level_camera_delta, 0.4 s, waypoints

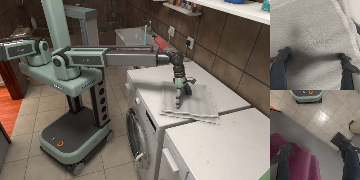R -838 570 581, 0 100 0, 84 0 -54, 126, tips 0 -75 146, 12 74 147, -12 74 147. L 283 626 814, 25 95 -15, -58 3 -81, 126, tips 0 75 145, 12 -74 146, -12 -75 146. Camera 1497, 0 57 82, 100 -1 0

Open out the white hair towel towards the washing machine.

R500500500 L543503396480496467500t500499501i500500501m500502501
